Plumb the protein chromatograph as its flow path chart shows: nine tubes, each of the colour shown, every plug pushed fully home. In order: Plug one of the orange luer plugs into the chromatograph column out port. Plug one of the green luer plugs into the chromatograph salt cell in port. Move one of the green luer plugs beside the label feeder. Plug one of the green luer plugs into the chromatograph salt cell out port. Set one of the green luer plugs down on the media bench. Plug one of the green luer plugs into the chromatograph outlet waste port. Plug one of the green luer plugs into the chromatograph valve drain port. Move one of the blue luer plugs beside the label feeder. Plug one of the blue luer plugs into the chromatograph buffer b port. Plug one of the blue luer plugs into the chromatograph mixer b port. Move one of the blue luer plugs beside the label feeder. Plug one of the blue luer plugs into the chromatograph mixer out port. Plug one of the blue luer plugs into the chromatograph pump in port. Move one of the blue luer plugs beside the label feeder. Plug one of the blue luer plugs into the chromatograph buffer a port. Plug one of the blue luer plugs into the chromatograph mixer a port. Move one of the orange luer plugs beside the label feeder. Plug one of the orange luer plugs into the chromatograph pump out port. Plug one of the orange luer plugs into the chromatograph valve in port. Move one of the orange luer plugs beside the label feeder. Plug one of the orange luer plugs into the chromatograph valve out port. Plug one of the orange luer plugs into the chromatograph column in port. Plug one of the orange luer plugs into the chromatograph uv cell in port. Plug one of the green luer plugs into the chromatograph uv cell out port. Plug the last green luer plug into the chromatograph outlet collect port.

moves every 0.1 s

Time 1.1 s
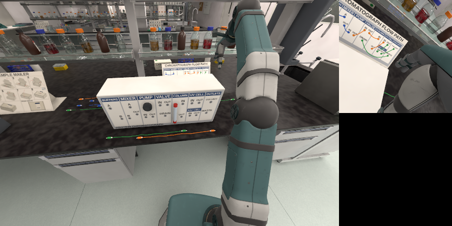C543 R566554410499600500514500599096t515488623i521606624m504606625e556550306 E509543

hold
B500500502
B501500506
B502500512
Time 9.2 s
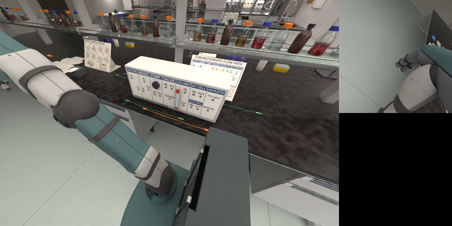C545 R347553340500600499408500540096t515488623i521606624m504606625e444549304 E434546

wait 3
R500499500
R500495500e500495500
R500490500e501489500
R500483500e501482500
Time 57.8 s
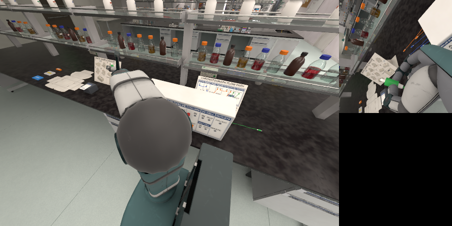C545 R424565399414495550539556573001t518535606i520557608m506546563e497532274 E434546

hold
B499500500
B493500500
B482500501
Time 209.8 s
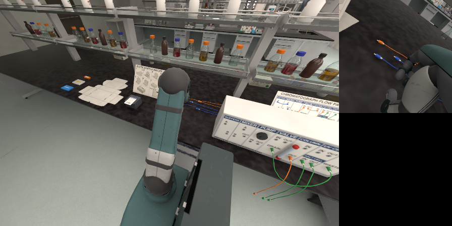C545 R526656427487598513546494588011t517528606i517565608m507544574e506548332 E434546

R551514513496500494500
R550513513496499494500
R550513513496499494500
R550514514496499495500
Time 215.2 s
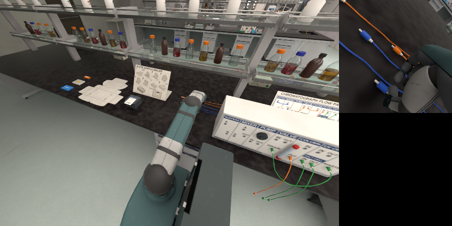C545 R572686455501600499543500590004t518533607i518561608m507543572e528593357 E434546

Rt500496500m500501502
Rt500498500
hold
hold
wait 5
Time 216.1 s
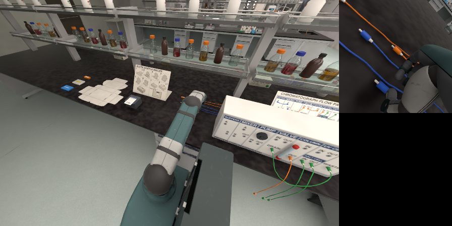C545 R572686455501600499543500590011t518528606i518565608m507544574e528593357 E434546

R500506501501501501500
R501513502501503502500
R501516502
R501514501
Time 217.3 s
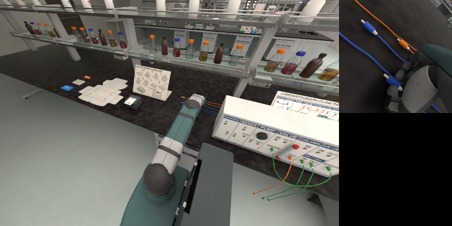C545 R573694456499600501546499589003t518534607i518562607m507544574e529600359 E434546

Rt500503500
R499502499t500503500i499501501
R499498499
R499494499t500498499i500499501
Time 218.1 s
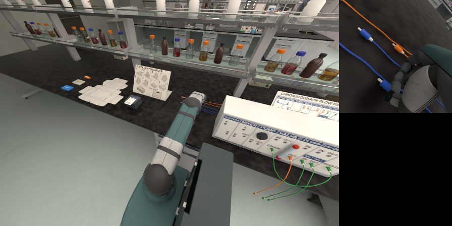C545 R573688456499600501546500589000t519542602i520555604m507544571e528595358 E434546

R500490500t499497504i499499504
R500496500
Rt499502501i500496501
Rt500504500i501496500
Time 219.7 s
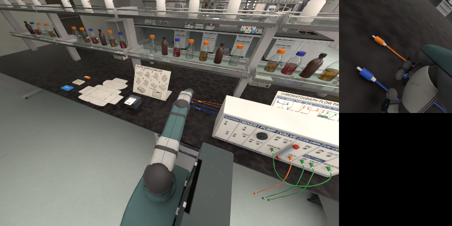C545 R544688473492600503539501592010t517529607i518566608m506544574e517604364 E434546

R491500505
R496500502
hold
hold
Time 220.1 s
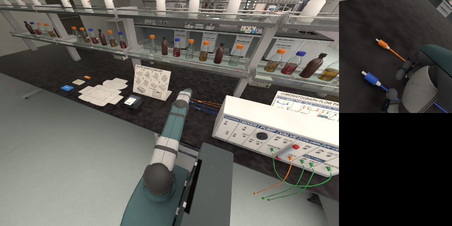C545 R542688474492600503539500592010t517529607i518566608m506544574e515605365 E434546

R492504504501501501500
R484509508501501503500
R482514508501501503500
R486515506501501502500
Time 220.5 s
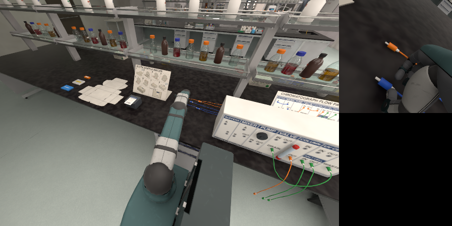C545 R536692477488599504541501591010t517529607i518566608m506544574e513610366 E434546

R492512503
R497509501t500505500i500495500
R500505501
R500505499i501495500
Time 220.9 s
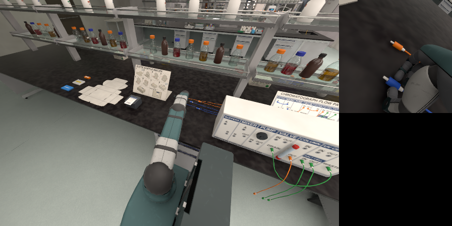C545 R535695478488599505541500591006t517532607i518562608m506544574e513614367 E434546

R500505499500500500500i501495500
Ri500495500
Rt500502500i500495500
Ri500499500
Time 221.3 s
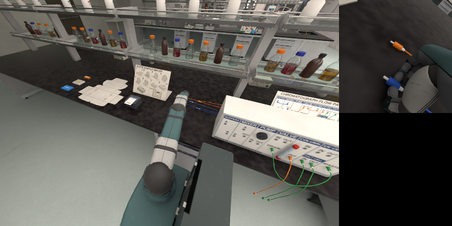C545 R535695478488599506541500591003t517533606i518559608m506544574e513614367 E434546

Rt501502498i501497498m500500499
Rt501506497i501493496m500500497
R500501499t501509495i502490494
R500496499t501508496i502491496m500500497
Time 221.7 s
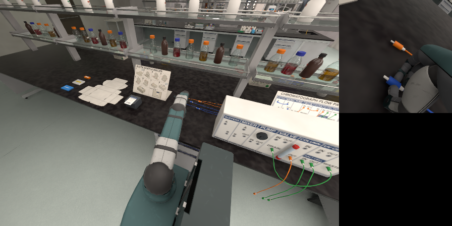C545 R535695477488599505541500591001t518534605i519557606m506544571e513613366 E434546

R500490500t501509496i502491496m500500497
R500485500t501508497i501492497m500500497
R500484500t501504499i500495498m501500497
R500485500t501503499i500496498m501500497
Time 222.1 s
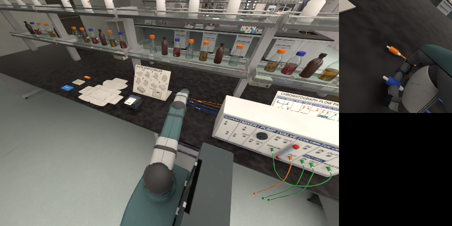C545 R535689478488599505541500591001t518534606i519557608m506544568e513609366 E434546

R500489500m500500497
Rm500500497
Rm500500497
hold
R500499500t500504498i500494497m500501499
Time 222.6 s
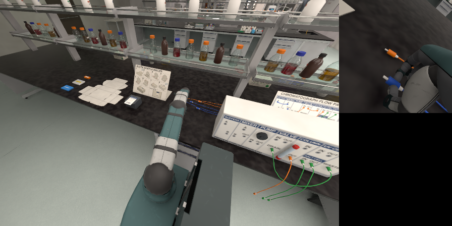C545 R535687477488599505541500591001t518534606i519557608m507544564e512607366 E434546

R500494500501500500500t500507497i501492496
R501489499502500500500
R501484499503500499500t501508497i502491496
R501481499503500499500
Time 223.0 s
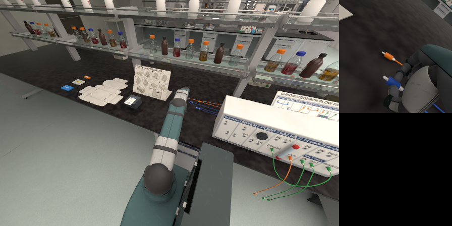C545 R535683477489599508541497591001t517534606i519557608m507545563e512602365 E434546

R501479499503500499500
R501479500503500499500
R501475500504500499500
R501471499504501499500
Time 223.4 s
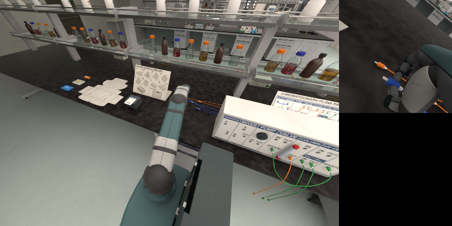C545 R536674478490599513541492591001t518534606i520556608m507545563e512593363 E434546

R502465499505501499500
R502462499506500499500
R501460499506500498500
R500460499506500498500
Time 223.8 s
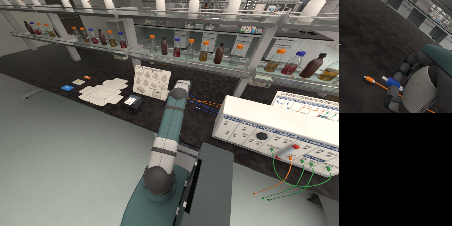C545 R536658477492597521541484590001t518534606i520556608m507545563e511581359 E434546

R500460500506500498500
R500460500506500499500
R500460500506500499500
R499459500506500498500
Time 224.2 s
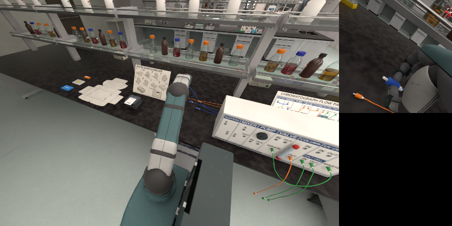C545 R537641478494595530541474588001t518534606i520556608m507545563e510572354 E434546

R498459500505500498500
R497459501505500499500
R497460501505500499500
R497460501505499498500
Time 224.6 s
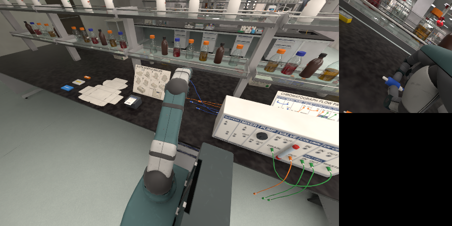C545 R536623478496593538540467585001t518534606i520556608m507545563e509565349 E434546

R496460501506499498500
R495460502506499499500
R495460502505499499500
R495460502505499499500
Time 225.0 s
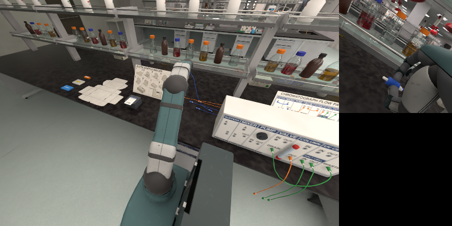C545 R534606479498589545538459583001t518534606i520556608m507545563e507560345 E434546

R495460502505499499500
R494460502505499499500
R494460501505499499500
R495461498505499499500
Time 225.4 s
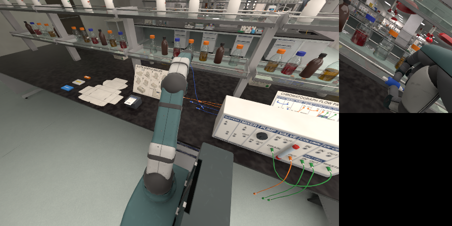C545 R532589480499586551536453580001t518534606i520556608m507545563e506557343 E434546

R497464492504499498500
R499468487
R501473484501500499500
R502478482501500498500
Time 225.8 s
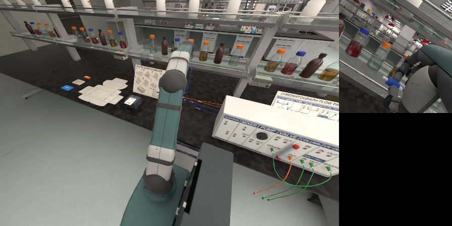C545 R531575476500584555535449578001t518534606i520556608m507545563e504552337 E434546

R503481480500500498500
R504481478499501498500
R505484474
R507488469498501498500
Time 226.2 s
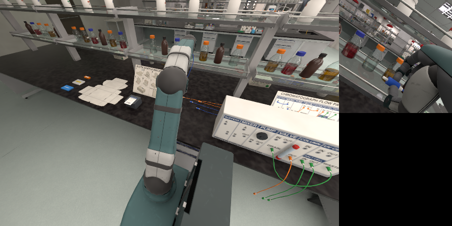C545 R533567466503584555534448578001t518534606i520556608m507545563e503545328 E434546

R508492465497501498500t502509496i501491495
R509496463496502498500t502511494i501489493
R510500462495502498500t502513493i501488492
R511501461495502498500t502515492i502486491
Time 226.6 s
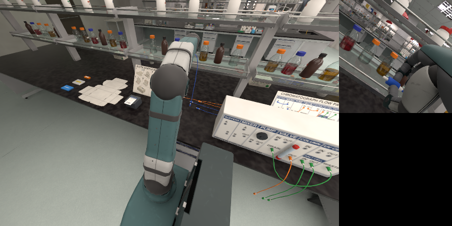C545 R537565451507586551535450579001t518534606i520556608m507545563e501538315 E434546

R510501461495502499500t502516491i502485490
R510501461495503499500t503517490i501483488
R511501461494503499500
R511501461494503498500t504517491i503484489
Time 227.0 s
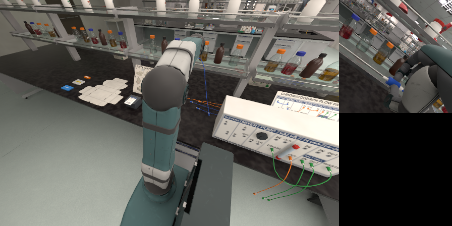C545 R541566434511589545537455581000t518535605i519556608m507545563e499534302 E434546

R511501461495503498500t503517491
R511501461495503499500
R511501461494503499500
R511501461494503499500
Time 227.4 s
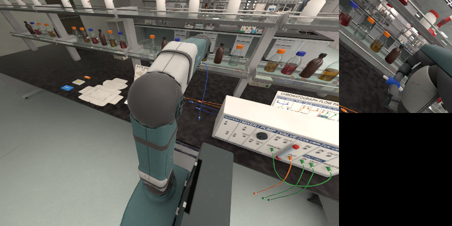C545 R546566417514591538539460583000t518535605i519556608m507545563e495532291 E434546

R511502462495504499500
R510502464496504500500
R508501471496503500500
R506500477496502499500
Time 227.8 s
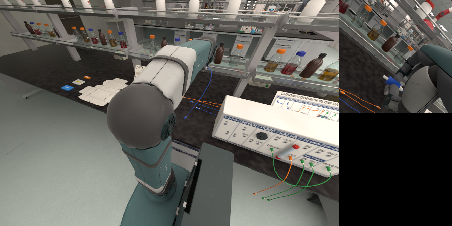C545 R549567402517593532543464583000t518535605i519556608m507545563e491531282 E434546

R505501480497502499500t502515492i503485490m500501499
R505501481497502500500t501511495i502489493
R505500481497502500500t501507498i502492496m500501498
R505501483497502500500i500492495m500500499
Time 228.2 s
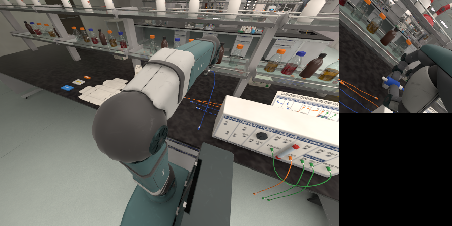C545 R551568395518594528545467583001t518535606i523556608m507546562e488532277 E434546

R504500489t502507497i497492494
R502502494m500499501
R500512499502500499500
R498521501503500499500i501492496
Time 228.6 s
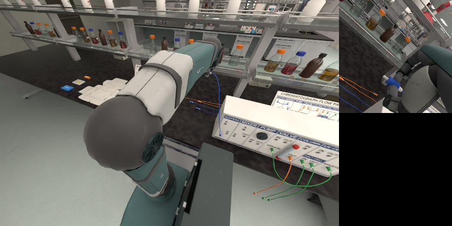C545 R552570391519594527546467583001t519534606i519556607m507545562e487532275 E434546

R498516501503500499500
R499507500
hold
hold
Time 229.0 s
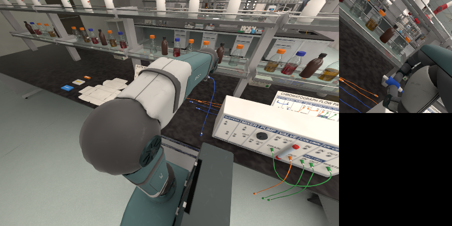C545 R551574391520593530546464582001t519534606i519556608m507545562e486532274 E434546

hold
hold
hold
R498519502503500499500
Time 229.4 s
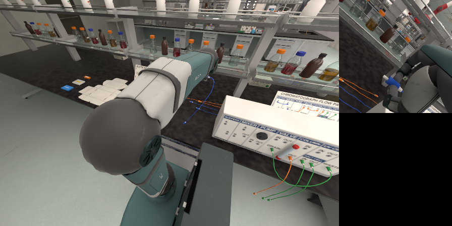C545 R551574391520593530546465582001t519534606i519556608m507545562e486532274 E434546

R495538504506499498500
R492546505507499499500
R489544507506499501500
R482538513504499506500
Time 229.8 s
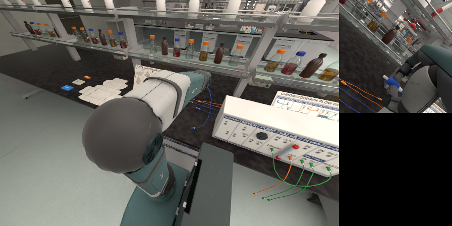C545 R549591393520590538545457579001t519534606i519556608m507545562e487532275 E434546

R474531518502498510500
R469527521500498513500t501509496i502491495
R468524522499499514500t501511495i502490494
R468524523498499514500t501513493i503488492
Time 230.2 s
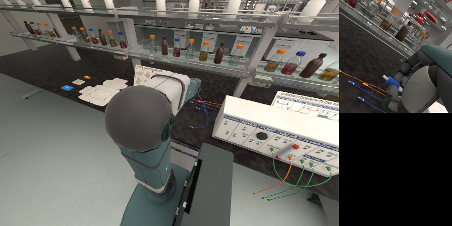C545 R536604402504592539550465579001t519534606i519556608m507545562e491531282 E434546

R467525523497499513500t501515492i503486491
R466526523497499513500t501516491i503485490
R467525523497500513500t502518490i504484489
R467526522498500512500
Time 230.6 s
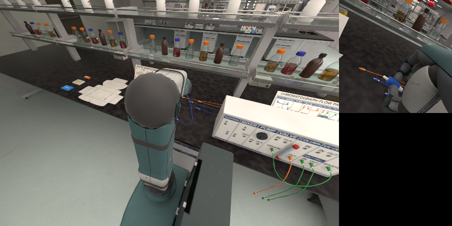C545 R522615411486593534555478581000t518535606i519556607m507545562e495532293 E434546

R467526522498500510500
R467527521498500510500
R468528521498500509500
R469528521499500508500
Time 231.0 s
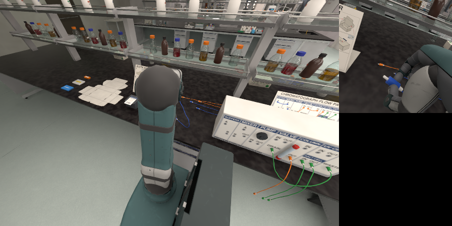C545 R509626420473591531558489581000t518535606i519556607m507545562e496534306 E434546

R469529521499500508500
R469530520499500507500
R470531520500499506500
R470531520501499505500
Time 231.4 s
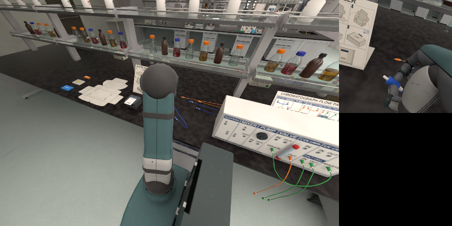C545 R496639428464589529558497581000t518535606i519556607m507545562e495539320 E434546

R471531519501499505500
R471532518502499505500
R472532519503499505500
R472533518503499504500
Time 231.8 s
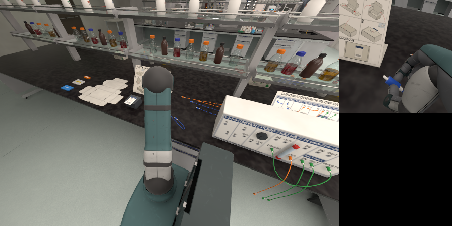C545 R483653437457585530557499582000t518535606i519556607m507545562e492547333 E434546

R472533518503499504500
R473533518503499504500
R473533518502499504500
R473533518502499504500
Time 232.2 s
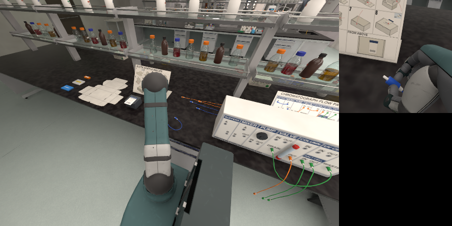C545 R471667444452581532555500583000t518535606i519556607m507545562e487558346 E434546

R474533518503499504500
R474534518503498503500
R475534518502498503500
R476534516502498502500
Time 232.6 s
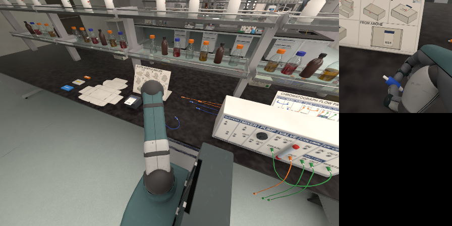C545 R460681452447578533553500585000t518535606i519556607m507545562e482572356 E434546

R479532514501498502500
R483526511501498501500
R489519509t501513494i503487492
R495510505t500504498i501495498
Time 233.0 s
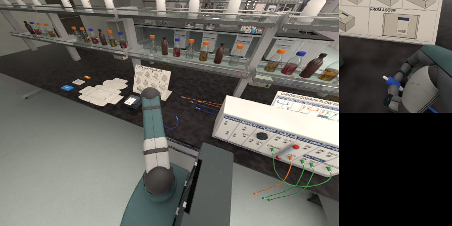C545 R453692457445577532551500586000t518535606i519556607m507545562e478585361 E434546

Rt500499500i500501500
R500500500500500500500t500497501i499503500
Rt500495501i499504499
Rt500493500i499509499m500499505
